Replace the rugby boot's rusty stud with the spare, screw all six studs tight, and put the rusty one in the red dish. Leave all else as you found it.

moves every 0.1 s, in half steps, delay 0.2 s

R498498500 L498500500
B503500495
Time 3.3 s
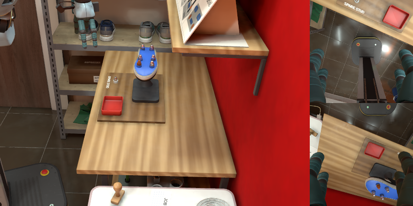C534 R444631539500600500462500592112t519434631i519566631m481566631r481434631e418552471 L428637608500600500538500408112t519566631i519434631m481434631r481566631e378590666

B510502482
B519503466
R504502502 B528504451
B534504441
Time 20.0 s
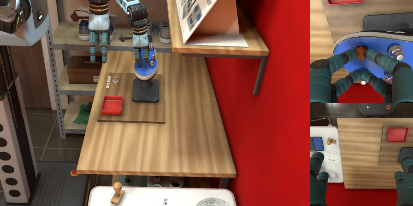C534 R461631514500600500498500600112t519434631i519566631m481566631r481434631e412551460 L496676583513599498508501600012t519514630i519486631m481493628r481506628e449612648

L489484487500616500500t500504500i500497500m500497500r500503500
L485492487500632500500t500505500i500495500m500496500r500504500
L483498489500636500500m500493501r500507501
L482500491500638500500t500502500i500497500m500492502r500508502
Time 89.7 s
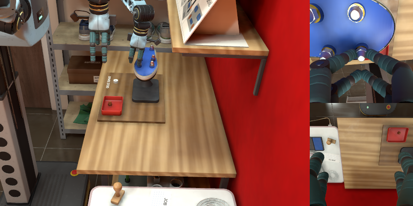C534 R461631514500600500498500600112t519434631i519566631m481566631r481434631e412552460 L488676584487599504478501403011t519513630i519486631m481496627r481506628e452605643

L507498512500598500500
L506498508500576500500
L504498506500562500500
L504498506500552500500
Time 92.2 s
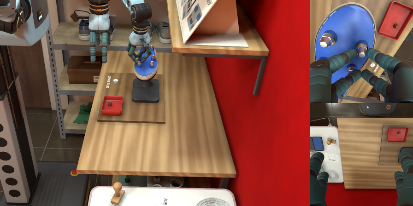C534 R461631514500600500498500600112t519434631i519566631m481566631r481434631e412551460 L491674587495599513407500464014t520515631i519485631m481493628r481508628e452602642

L488498491500390500500m500490503r500509503
L489500488500390500500m500493502
L491506488500398500500r500504501
L492518490500414500500m500497501
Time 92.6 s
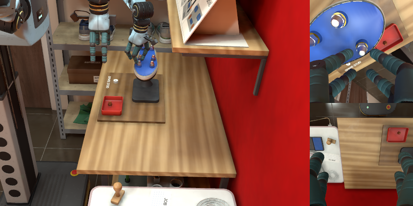C534 R461631514500600500498500600112t519434631i519566631m481566631r481434631e412551460 L488673585488599508446500416025t519521631i519480631m481483630r481517630e452602643

L494522494500438500500
L496516498500466500500r500501500
L498506500
hold
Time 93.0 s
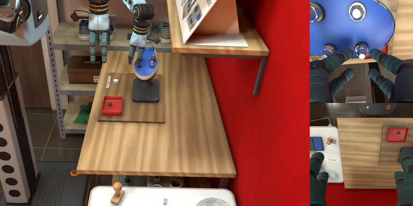C534 R461631514500600500498500600112t519434631i519566631m481566631r481434631e412551460 L488676583486599501492500400025t519521631i519479631m481480631r481520631e452604644

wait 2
L498498500t500491500i500505500m500505500r500496500
L498498498
L498500498498498500500t499496500i500505500m500505500r500496500
L498500500498500500500t499502500i500505500m500505500r500496500
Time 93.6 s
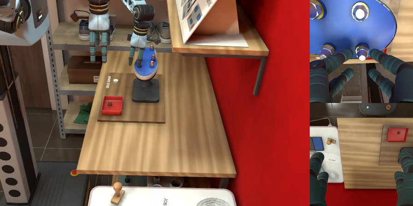C534 R461631514500600500498500600112t519434631i519566631m481566631r481434631e412551460 L488676583486599501495500400022t519519631i519480631m481480631r481520631e452605644

L498500502500506500500i500501500m500505500r500496500
L498498504500514500500r500496500
L498498504500524500500t500491497i500513495m500511495r500490496
L498498504500532500500t500483493i500525488m500521488r500479489
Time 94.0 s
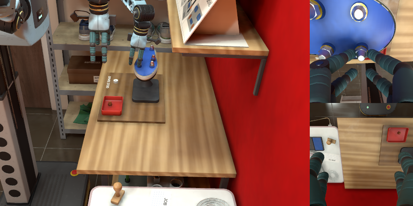C534 R461631514500600500498500600112t519434631i519566631m481566631r481434631e412551460 L488676583486599501494500400016t518516631i519484632m481487631r481515631e452605644

L498500504500536500500t500478489i500532481m500527482r500473483
L498498504500532500500t500480490m500522486r500478486
L498498504500522498500t500480490i500532480
hold
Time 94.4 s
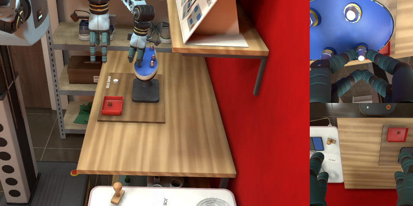C534 R461631514500600500498500600112t519434631i519566631m481566631r481434631e412551460 L488676584486599503478500402011t518513630i519486631m481496627r481506627e452605643

Li500532481
hold
hold
L498480500t500490496i500518492m500511494r500489494e502486498
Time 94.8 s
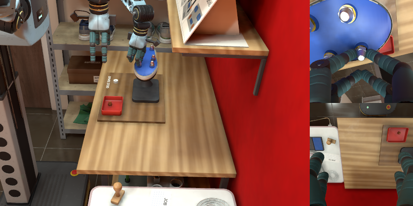C534 R461631514500600500498500600112t519434631i519566631m481566631r481434631e412551460 L488676584487599505469500405011t519513630i519486631m481496627r481506627e452605643

L500464500498500500500t499500500i500500499m500500499r500499500
L514462499498492500500t500502500i500498500m500498500r500502500
L530474499500480500500t500506500i500494500m500496500r500504500
L548490498500468500500t500506501i500492501m500492501r500507501
L560498495500458498500t500504501m500490502r500509502
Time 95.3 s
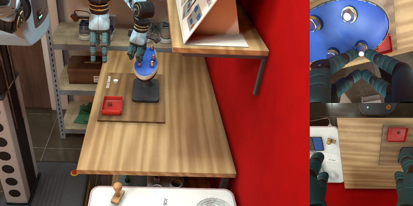C534 R461631514500600500498500600112t519434631i519566631m481566631r481434631e412551460 L489672584487599504470500405010t519513630i519487630m481494628r481508628e452602643

L558504495500460498500t500503501m500490503r500509502
L544510496500466496500m500493502r500507502
L524522497500478498500m500495502
L510532500t499501500m500497501
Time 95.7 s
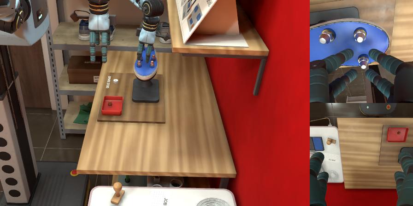C534 R461631514500600500498500600112t519434631i519566631m481566631r481434631e412551460 L498671583486599501491500400023t519519631i519480631m481485629r481516629e453603637

L500526500
hold
Lr500501500
L498500502500500498500
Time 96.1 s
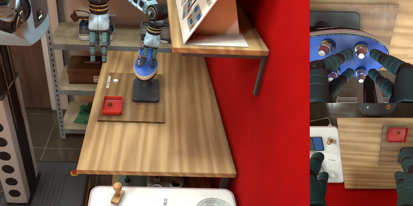C534 R461631514500600500498500600112t519434631i519566631m481566631r481434631e412551460 L501676583486599500501500400025t518520631i519479631m481480631r481520631e454606634

hold
hold
Lt500496500i500505500m500505500r500496500
L498500502500502500500
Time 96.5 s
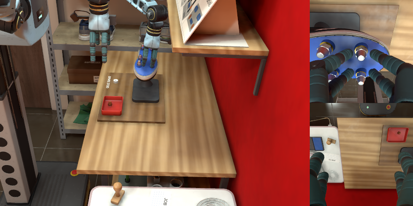C534 R461631514500600500498500600112t519434631i519566631m481566631r481434631e412551460 L502676583487599500501500400025t518521631i519479631m481480631r481521631e454606634

Lt500496500i500505500m500505500r500496500
L496500502500502500500t500496500i500505500m500505500r500496500
L496498502500508500500t500496500i500505500m500504500r500496500
L498498504500514500500t500498500i500501500r500496500
